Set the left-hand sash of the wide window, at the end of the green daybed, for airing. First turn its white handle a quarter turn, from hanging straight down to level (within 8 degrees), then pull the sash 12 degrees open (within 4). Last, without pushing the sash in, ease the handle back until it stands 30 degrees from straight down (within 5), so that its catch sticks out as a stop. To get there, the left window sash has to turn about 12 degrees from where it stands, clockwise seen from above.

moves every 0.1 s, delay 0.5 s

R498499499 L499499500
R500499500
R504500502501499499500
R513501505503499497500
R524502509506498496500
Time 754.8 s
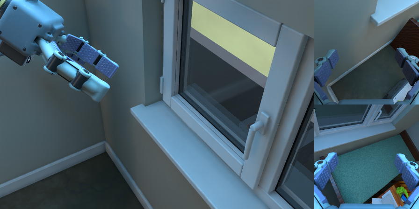C540 R486566339579557478502462408106e417594302 L421698539581557486491489401106e305663503

R537505512508498494500e524518512
R547508516510497493500e530524517
R555512521512497492500e537533524
R562518525513498491500e536536529
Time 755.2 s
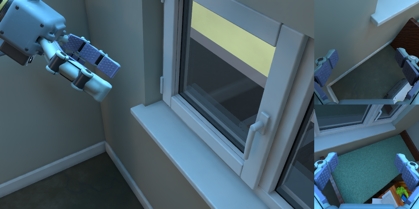C540 R487566339580557479502463407106e416593302 L420698539581557486491489401106e305663503

R567526528514499491500e536541534
R569535532514500492500e534546540
R569545536513500493500e530550545
R567555540512501493500
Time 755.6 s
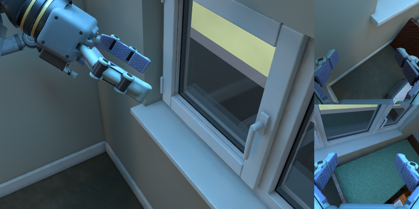C540 R500569344584553487503472404106e425600306 L421698539581557486491489401106e306663503

R562565543510502494500
R554573547508502496500
R544578551505502497500
R533581554503501498500
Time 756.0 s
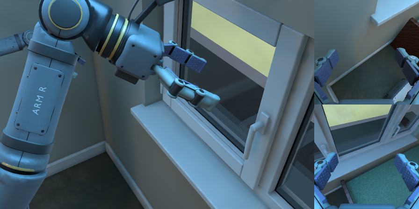C540 R524579353588547496502488401106e437613317 L421698539581557486491489401106e305663503

R523580556
R514577556501499499500
R506570554500498500500
R500561550499497500500
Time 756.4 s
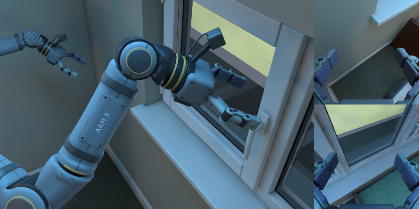C540 R546602369590543500500500400106e445632335 L421698539581557486491489401106e305663503

R496550543
R494539534499497500500
R495526524499498500500
R496515513
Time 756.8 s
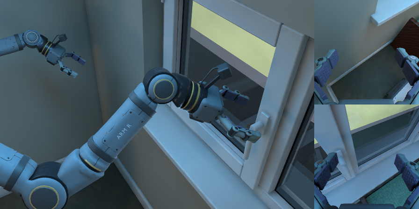C540 R555630388591542500499502400106e443648354 L421698539581557486491489401106e305663503

hold
hold
hold
hold
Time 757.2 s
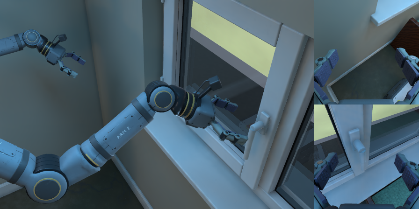C540 R555647403591542502502500400106e437656367 L421698539581557486491489401106e305663503

hold
R499498499
R498497498
hold
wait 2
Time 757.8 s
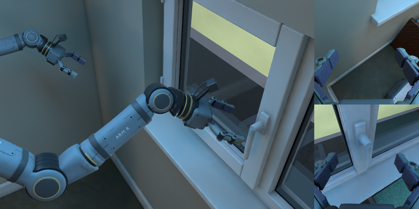C540 R554650405591542503503500400106e435658369 L421698539581557486491489401106e305663503

R499510499500500500460
R500523499500500500460
R502535498500500500460
R504540497500500500460 L499499499
R508541497500500500460
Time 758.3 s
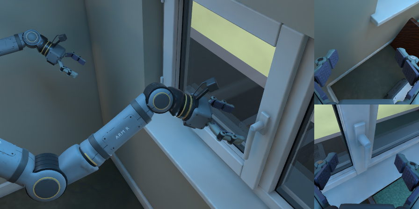C540 R554650405591542503503500400106e435658369 L421698539581557486491489401106e305663503

R512540498500500500460
R515535499
R518528499
R518519500
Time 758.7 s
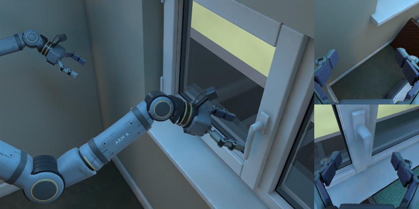C540 R554658405591542502503500400089e434660369 L420698539581557486491489401106e305663503

R516513499
R510506500
hold
hold
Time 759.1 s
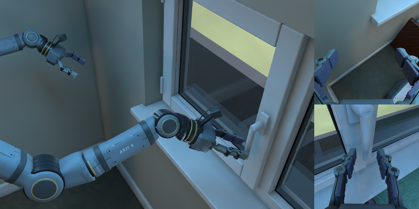C540 R559672404591542502503500400042e433660370 L420698539581557486491489401106e305663503

hold
hold
hold
R499499499500500500460
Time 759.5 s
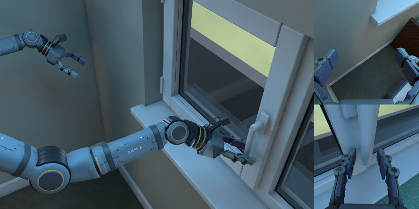C540 R565677404591542502503500400042e437656373 L421698539581557486491489401106e305663503

R499499499500500500460
R499499499500500500460
R499498499501500500462
R499498499
R499498497
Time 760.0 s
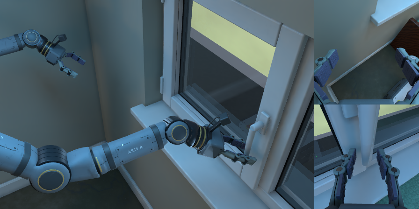C540 R565677404591542502503500400042e437656374 L420698539581557486491489401106e305663503

hold
hold
R498498500503500502500
R495497505509500505500
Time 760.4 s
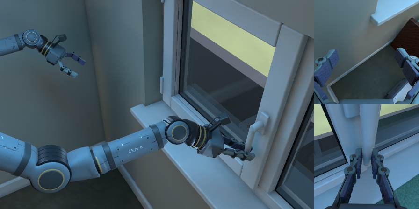C540 R565677405590543503503500400016e437656374 L420698539581557486491489401106e305663503

R491496511516500509500
R488495516521501512500
R486493519524501514500
R486491519524501514500
R486489519524500514500 L498499500
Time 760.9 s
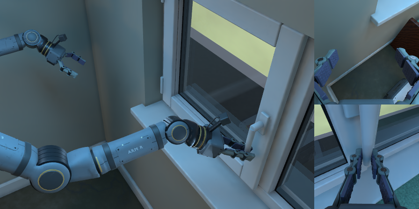C540 R565677405590543503503501400016e437656373 L421698539581557486491489401106e305663503

R487488518524500513500
R487486517524500513500
R488484517524500513500
R488482516524501513500
